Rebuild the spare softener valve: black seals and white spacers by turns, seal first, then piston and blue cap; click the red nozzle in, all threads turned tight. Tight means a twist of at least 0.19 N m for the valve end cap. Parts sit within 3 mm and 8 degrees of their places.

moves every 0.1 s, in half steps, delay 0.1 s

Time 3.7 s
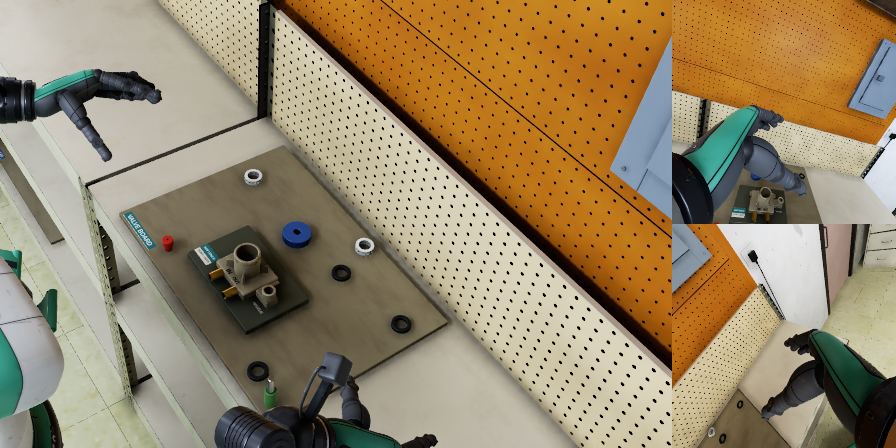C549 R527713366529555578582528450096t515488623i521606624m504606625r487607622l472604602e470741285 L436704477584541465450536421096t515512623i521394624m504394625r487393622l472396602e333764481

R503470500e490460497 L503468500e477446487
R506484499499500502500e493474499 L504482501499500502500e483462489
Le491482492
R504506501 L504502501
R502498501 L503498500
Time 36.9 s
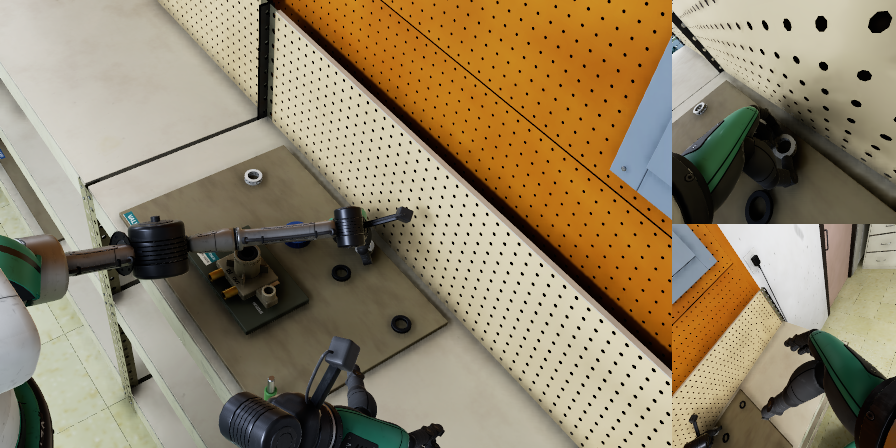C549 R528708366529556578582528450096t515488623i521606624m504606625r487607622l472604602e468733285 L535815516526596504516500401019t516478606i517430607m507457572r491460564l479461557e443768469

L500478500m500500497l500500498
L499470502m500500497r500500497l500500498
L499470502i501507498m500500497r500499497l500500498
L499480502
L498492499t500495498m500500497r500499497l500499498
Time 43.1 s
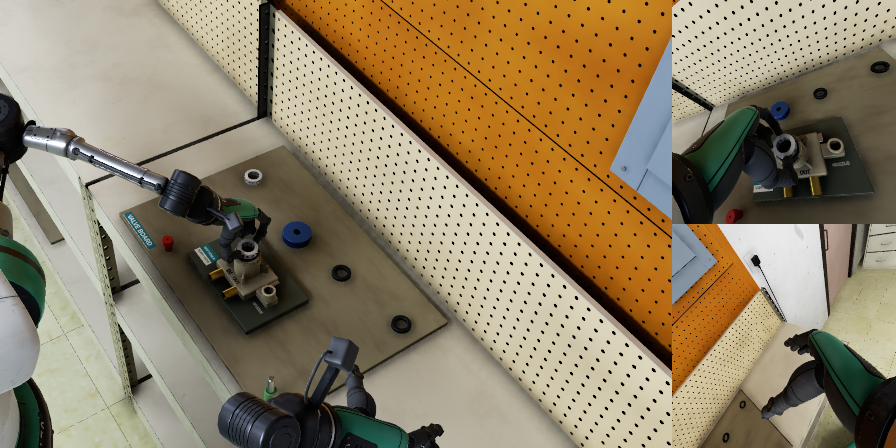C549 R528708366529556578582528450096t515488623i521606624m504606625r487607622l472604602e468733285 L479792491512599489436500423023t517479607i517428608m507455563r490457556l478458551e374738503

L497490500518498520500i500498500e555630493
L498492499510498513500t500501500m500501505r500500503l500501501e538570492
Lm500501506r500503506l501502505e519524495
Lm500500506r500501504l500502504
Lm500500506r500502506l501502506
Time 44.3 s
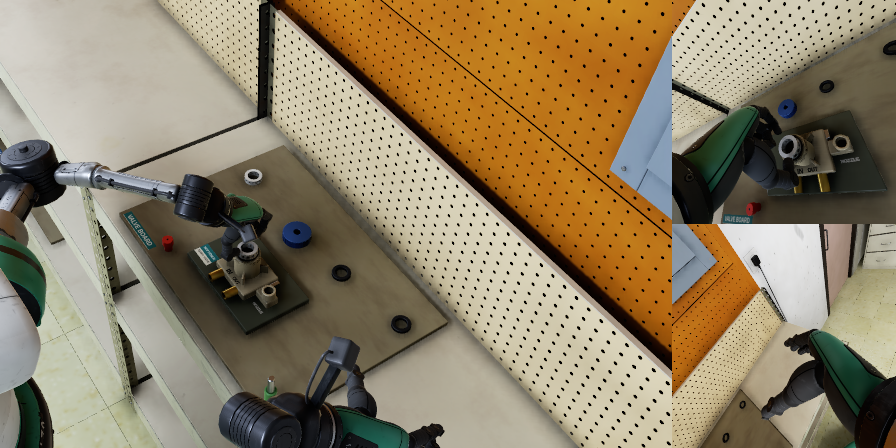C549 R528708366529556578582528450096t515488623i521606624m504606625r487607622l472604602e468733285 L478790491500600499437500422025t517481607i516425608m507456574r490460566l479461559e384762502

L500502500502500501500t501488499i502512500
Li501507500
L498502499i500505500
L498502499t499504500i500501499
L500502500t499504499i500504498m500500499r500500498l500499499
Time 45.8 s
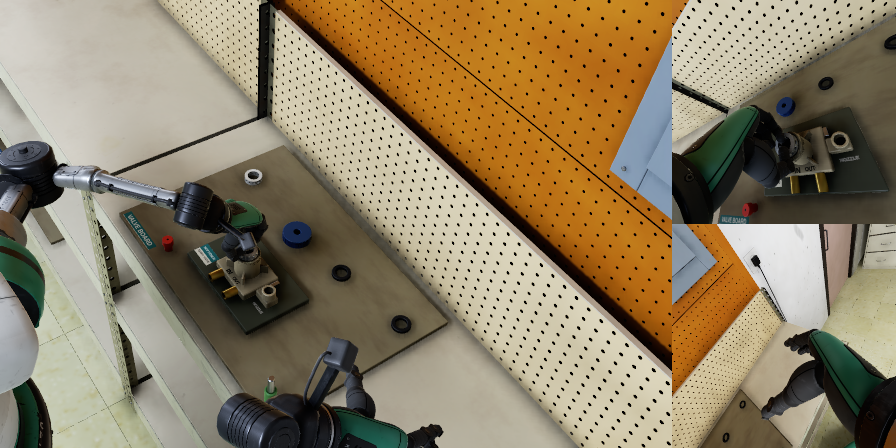C549 R528708366529556578582528450096t515488623i521606624m504606625r487607622l472604602e468733285 L478794491500600501437501422000t518465603i519444604m507457571r490460563l479461557e384763502

L500526500m500500497r500500497l500500498
L500524500i499496503m500500497r500499498l500499499
L500522500t500504503i499495503m500500499
Lm500500501r500499501l500499501
Lm500500502r500500502l500500502
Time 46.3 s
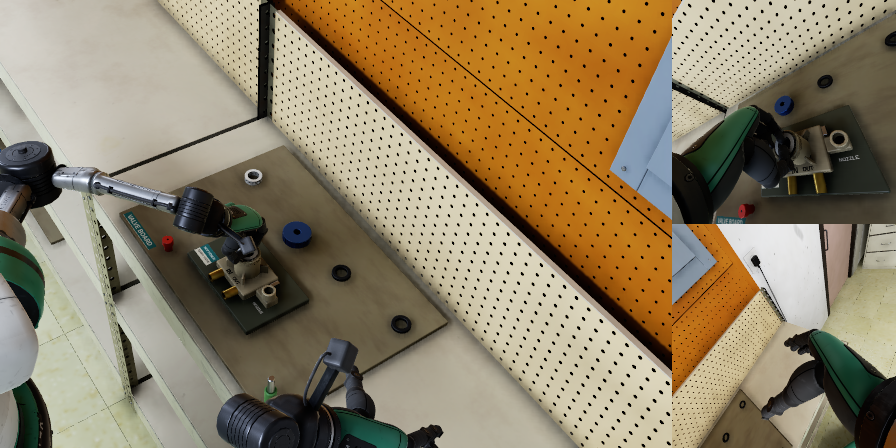C549 R528708366529556578582528450096t515488623i521606624m504606625r487607622l472604602e468733285 L478796491501600501437501422000t518464602i519444604m507456567r490459560l479460554e383763502

Lt500504504m500500503r500500502l500501502
L500514500t500505504i499495504r500500502
L503494500497502500500t499508505i498491504m499500502r500500502l500500502
L514474496494502498500t498513505i498484504m499500502r500500502l500500502
L547468487485504483500t498516503i497481502m500501503r500500502l500501503
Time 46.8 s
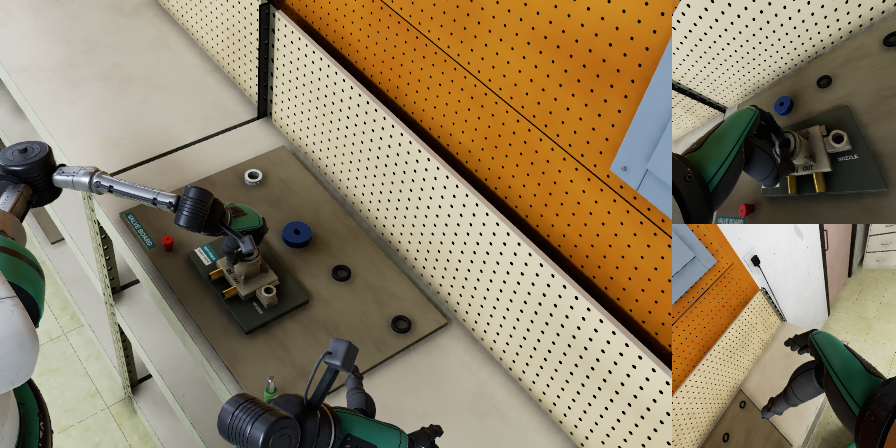C549 R528708366529556578582528450096t515488623i521606624m504606625r487607622l472604602e468733285 L478795491501600500436500423004t517468606i518440606m506457571r490459563l479460557e383763502

L580478475473508470500t498512500i498486500m500500502r500500502
L599494467463512460500t499508500m500500503
L606506465457516455500r500500501
L609514468459518459500
L612520467467520465500t501501500
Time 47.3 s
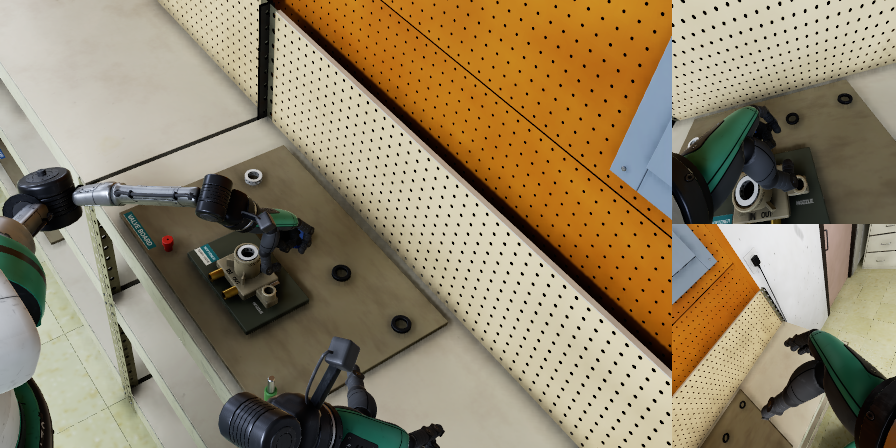C549 R528708366529556578582528450096t515488623i521606624m504606625r487607622l472604602e468733285 L501792483528592471429499430028t515483607i516422608m506457574r490459565l478461559e390774499

L614522464479520478500
L615526460492520491500
L616528455506520502500
L613534456520518511500
L604538458527514514500
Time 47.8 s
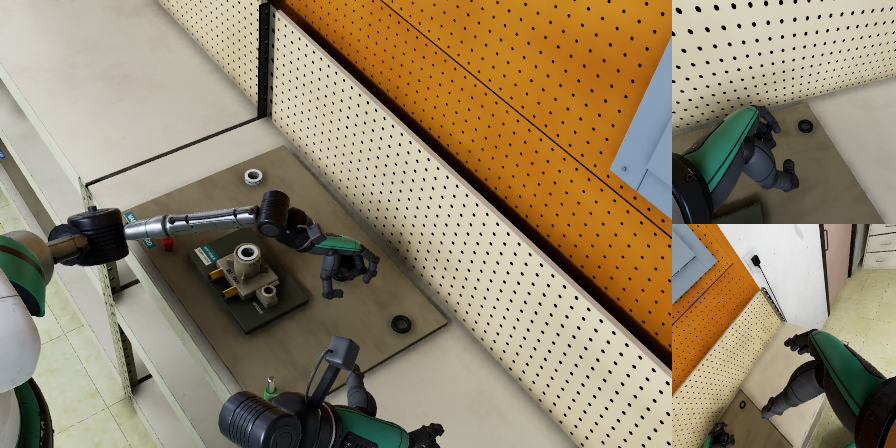C549 R528708366529556578582528449096t515488623i521606624m504606625r487607622l472604602e468733285 L531798473529585457417499444029t516484607i516422607m506457575r490459566l478461559e412784487

L590540462527510514500
L568542470520508511500
L548538482513504506500
L528530492
L514520496
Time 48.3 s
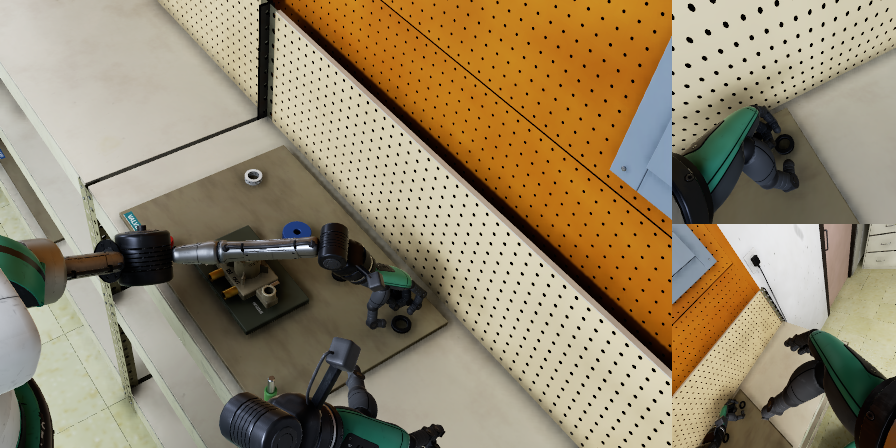C549 R528708366529556578582528450096t515488623i521606624m504606625r487607622l472604602e468733285 L549809467517594470413500450029t516484607i516422607m506457575r490459566l478461559e435779472

hold
hold
L500500500
hold
L500500500502500501500
hold
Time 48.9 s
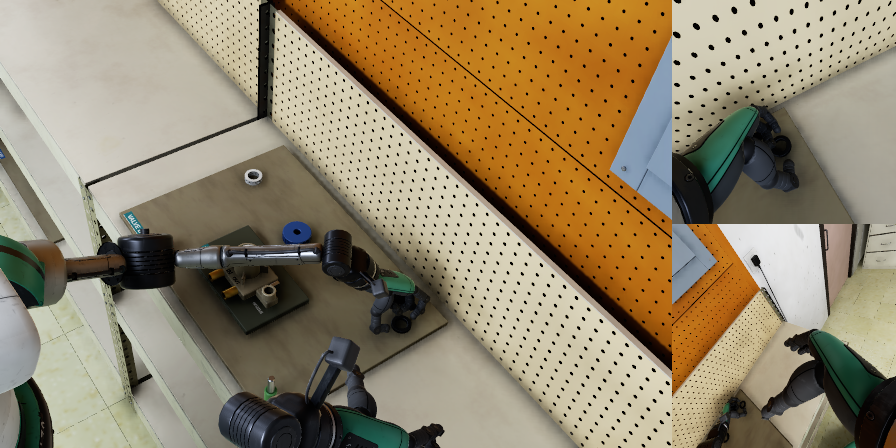C549 R528708366529556578582528450096t515488623i521606624m504606625r487607622l472604602e468733285 L550811466517594470413500450029t516484607i516422607m506457575r490459566l478461559e437779470

hold
hold
L502500504
L504502508498500499500
L504502511
L504504511
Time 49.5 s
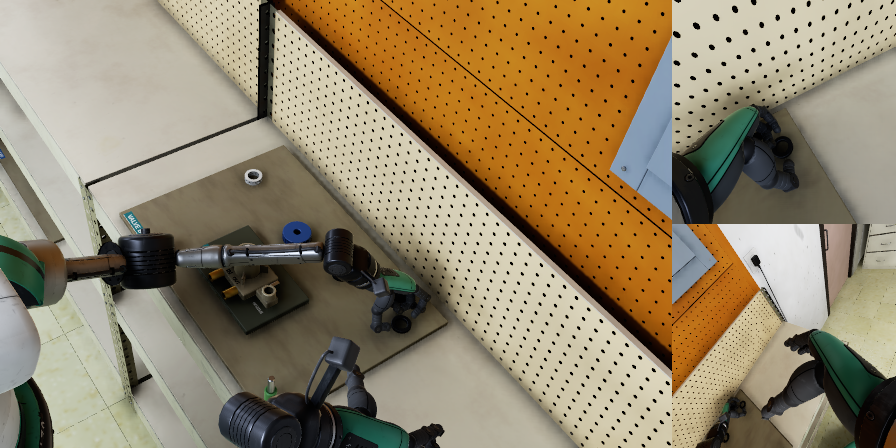C549 R528708366529556578582528450096t515488623i521606624m504606625r487607622l472604602e468733285 L551811467517594471413500450029t516484607i516422607m506457575r490459566l478461559e437778470

L505502509
L504502508
L502506504
L502508501
L500512500
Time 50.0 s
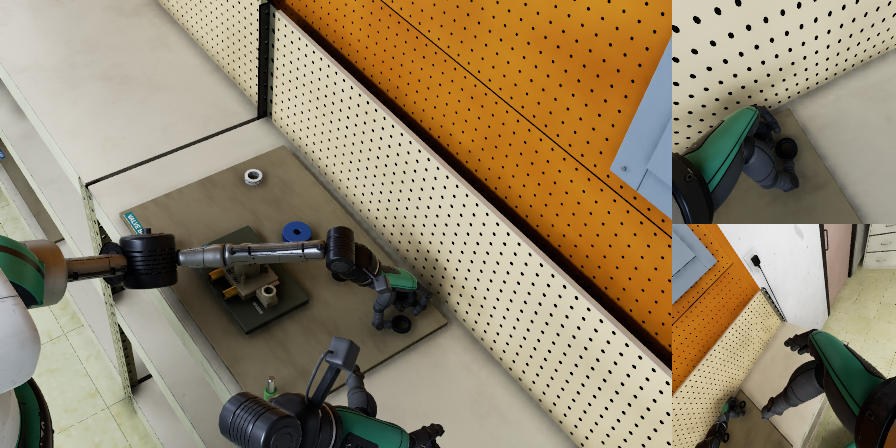C549 R528708366529556578582528450096t515488623i521606624m504606625r487607622l472604602e468733285 L552813469517594470413500450029t516484607i516422607m506457575r490459566l478461559e438778470

L500512500
L500512500
L500510500
L498510499
L498512499
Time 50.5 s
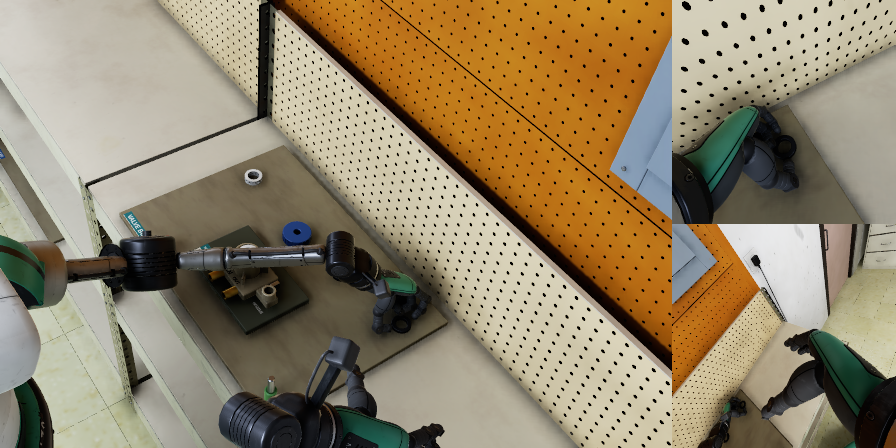C549 R528708366529556578582528450096t515488623i521606624m504606625r487607622l472604602e468733285 L552816469517594471413500450029t516484607i516422607m506457575r490459566l478461559e438779469

L500498500
Lt499501500
hold
hold
hold
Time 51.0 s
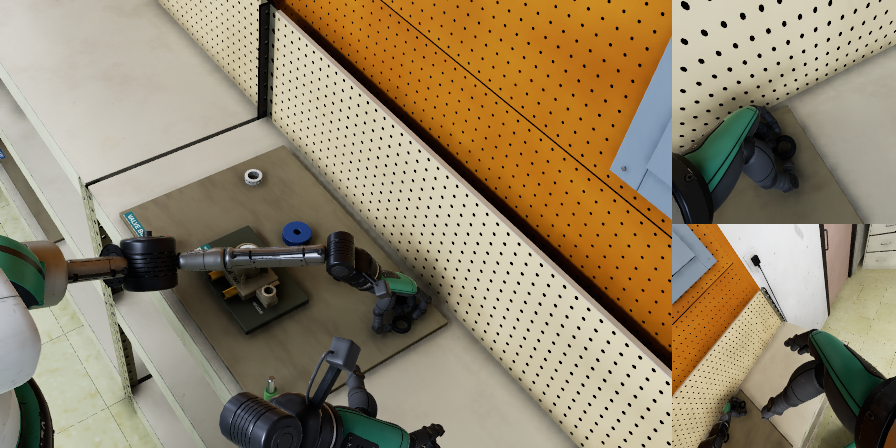C549 R528708366529556578582528450096t515488623i521606624m504606625r487607622l472604602e468733285 L552816469517594470413500450030t516484607i516422607m506457575r490459566l478461559e438779469

hold
L499498502
L499496502
hold
hold
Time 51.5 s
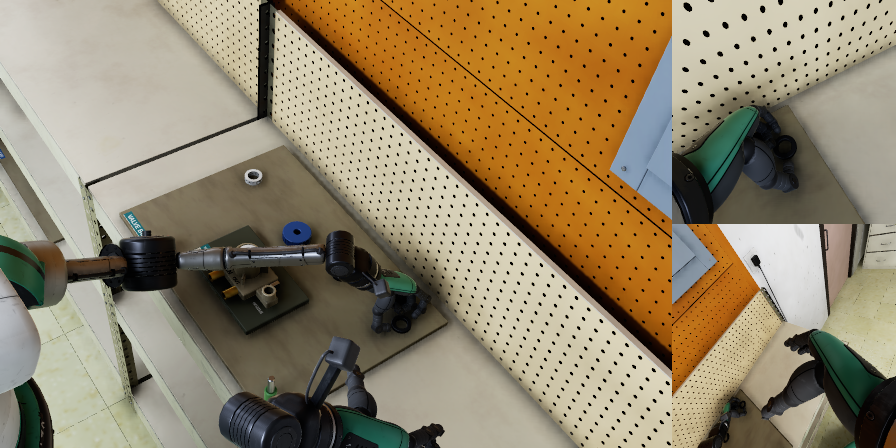C549 R528708366529556578582528450096t515488623i521606624m504606625r487607622l472604602e468733285 L552815469517594471413500450030t516484607i516422607m506457575r490459566l478461559e438779469

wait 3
Lt501495499i501505500
hold
Li501505500
Lt500497500i500505500
Lt500497500i500505500
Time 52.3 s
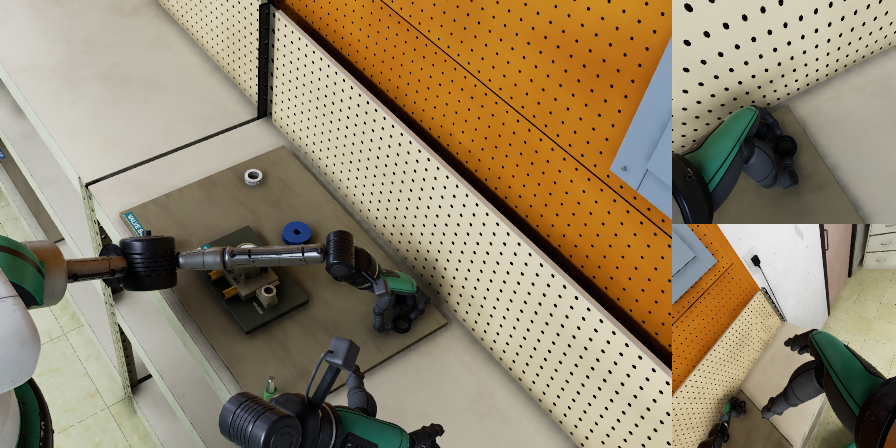C549 R528708366529556578582528450096t515488623i521606624m504606625r487607622l472604602e468733285 L552815470517594471413500450022t517480606i517427608m506457575r490459566l478461559e438779469

Li500505500
Lt500501500i500501500
Li500502499m500500499
Lt500498499i501503498m500500497r500500498l501499498
Lr500500497
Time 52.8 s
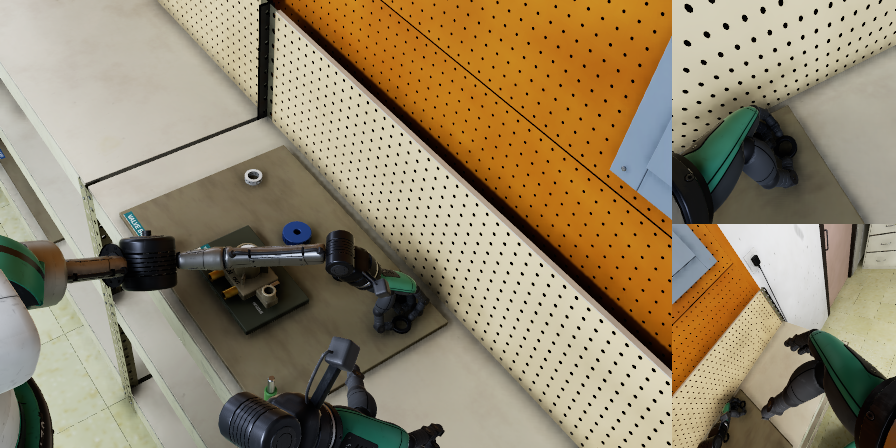C549 R528708366529556578582528450096t515488623i521606624m504606625r487607622l472604602e468733285 L552815469517594471413500450020t516479606i517431607m506457574r490459566l478461559e438779469

L500494500t500496499i500504499m500500497l501500497
L498484499t500496499i500505499m500500497r500500497l500500498
L500474500t500495499m500500497r500500497l500500498
L500468500t500495498i501507498m500500497l500500498
L500472500t500494498i501508498m500500497r500500497l501499498
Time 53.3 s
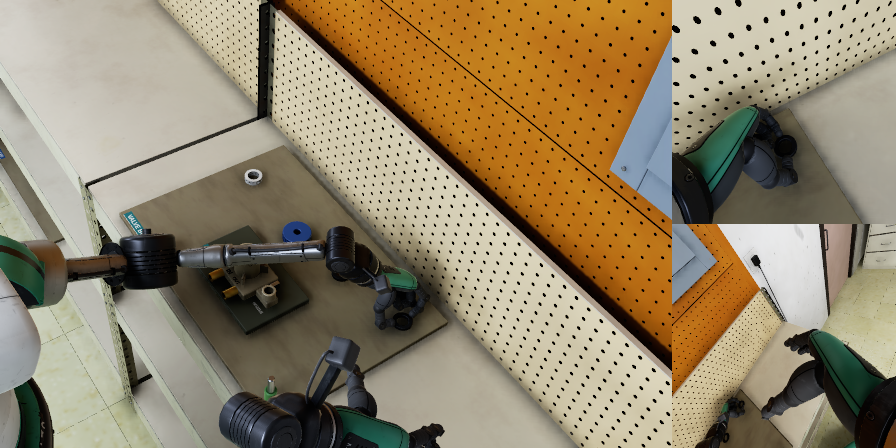C549 R528708366529556578582528450096t515488623i521606624m504606625r487607622l472604602e468733285 L552812469517594471413500450019t516478607i517430608m506457569r490459561l479461556e438778470

hold
Lm500500497r500499497l500499498
hold
Lm500500497l500500498
L494492501m500499498r499499498l500499498
L489476501
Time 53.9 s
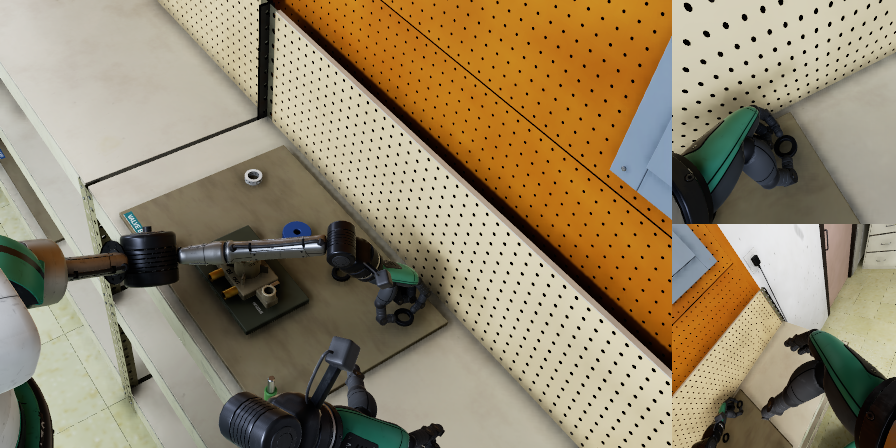C549 R528708366529556578582528450096t515488623i521606624m504606625r487607622l472604602e468733285 L552809469517594471413500450019t516478607i517431608m506457565r491459557l479460552e438777470

L472462508500498500500
L453450516500496500500
L429448524500492500500
L407448532500490500500
L390454537500490500500
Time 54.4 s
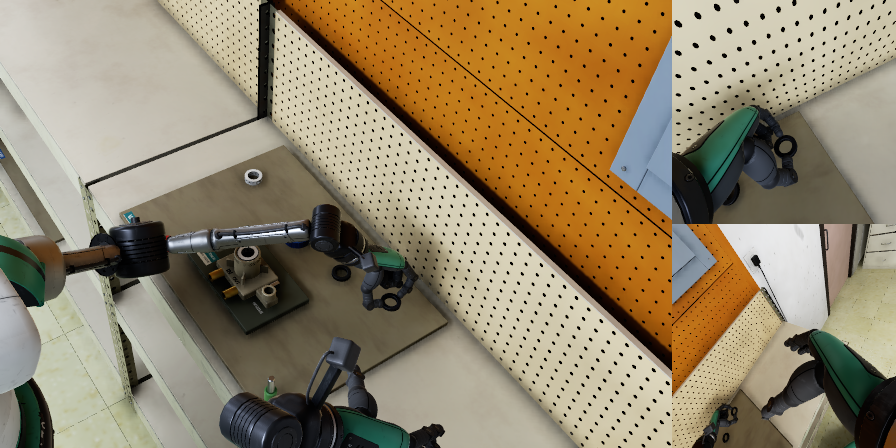C549 R528708366529556578582528450096t515488623i521606624m504606625r487607622l472604602e468733285 L543799472519594471415501447019t516478607i517431608m506456563r490458556l478459551e431778477

L382462538500490500500e403498568
L379472538499488502500
L379478538499486502500
L382484538499488502500
L386490539499490502500
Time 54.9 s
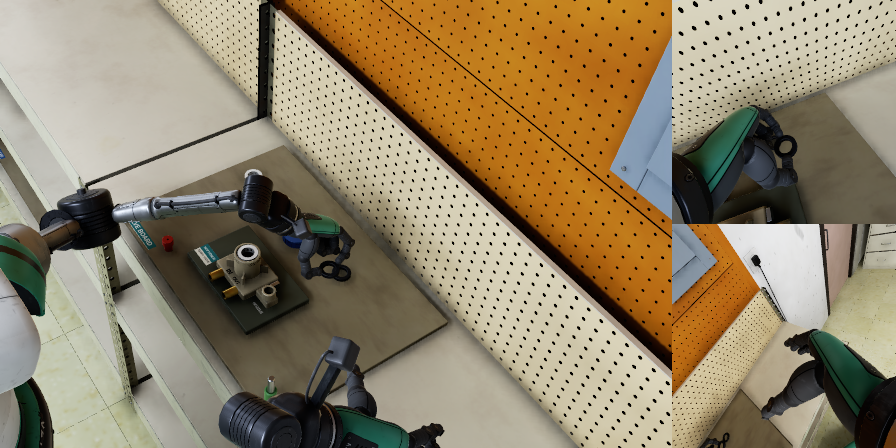C549 R528708366529556578582528450096t515488623i521606624m504606625r487607622l472604602e468733285 L513790481522594474421502438019t516478607i517431608m506456563r490458556l478459551e405778494

L398494536499490502500e379424541
L422498526e404412530
L443500516500496503500e431436516
L456502510e452494499
L459500513500498500500
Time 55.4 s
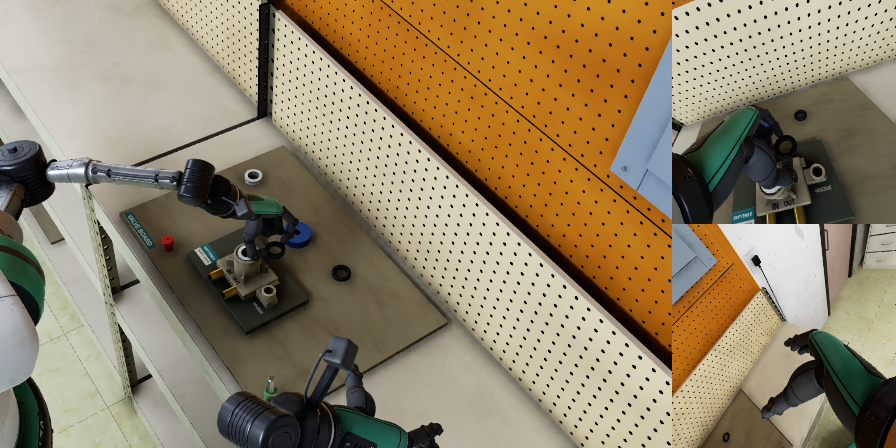C549 R528708366529556578582528450096t515488623i521606624m504606625r487607622l472604602e468733285 L490788489524594476426502433019t516478607i517431608m506456563r490458556l478459551e378762502

L452506518500498500500
L445510520
L453512516502498501500
L470510512
L488506506
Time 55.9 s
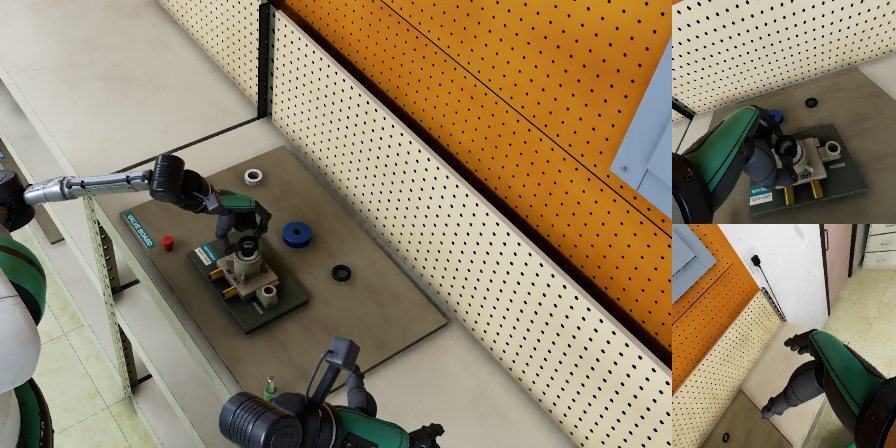C549 R528708366529556578582528450096t515488623i521606624m504606625r487607622l472604602e468733285 L478790492525594476427502432019t516478607i517431608m506456563r490458556l478459551e369776496

L497504500499500502500
hold
hold
hold
hold
L504500495
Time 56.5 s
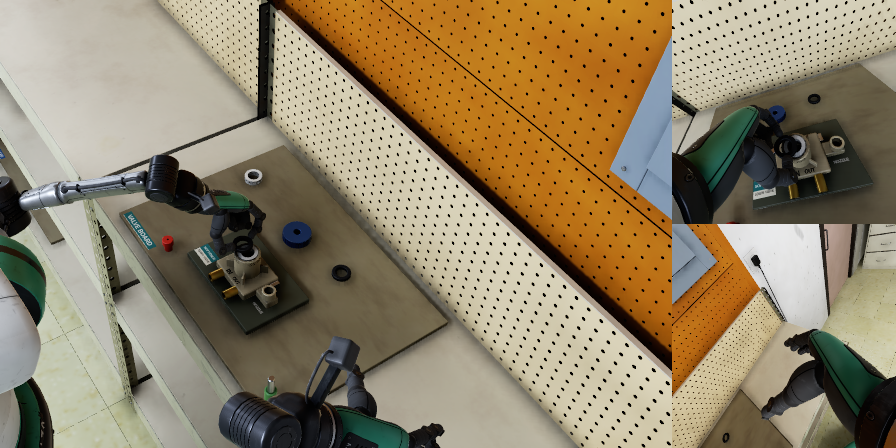C549 R528708366529556578582528450096t515488623i521606624m504606625r487607622l472604602e468733285 L477791493524594476427501432019t516478607i517431608m506456563r490458556l478459551e367778495

L505502491
L506502489501500498500
L506502489
L506500489
L506502492
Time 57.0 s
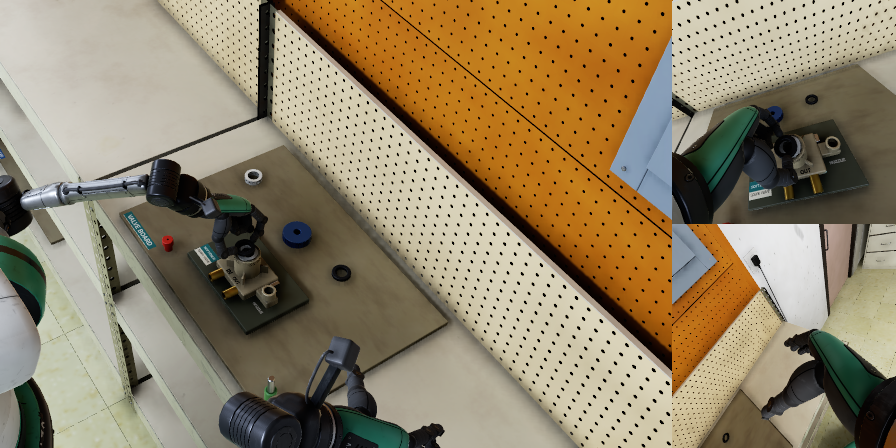C549 R528708366529556578582528450096t515488623i521606624m504606625r487607622l472604602e468733285 L478792491525594476427502432019t516478607i517431608m506456563r490458556l478459551e368778495

L505506497
L503508503
L502510504
L503512503
L503514503
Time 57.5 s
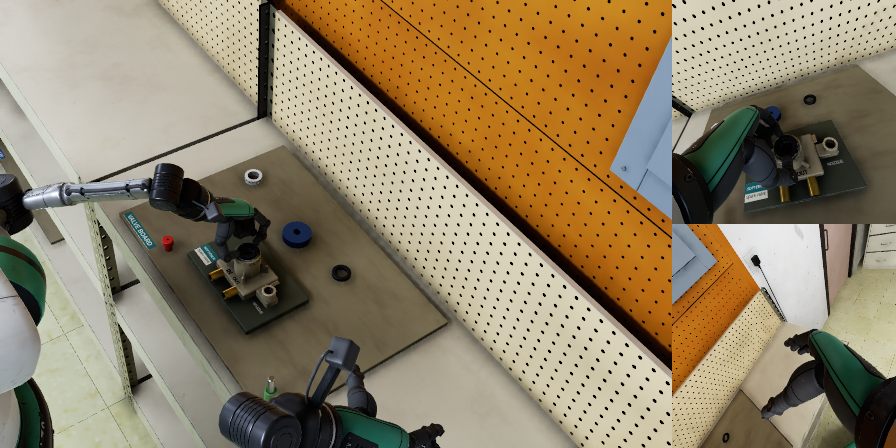C549 R528708366529556578582528450096t515488623i521606624m504606625r487607622l472604602e468733285 L479793490525594477427502432019t516478607i517431608m506456563r490458556l478459551e368777496

L498500499
L498498499
hold
hold
hold
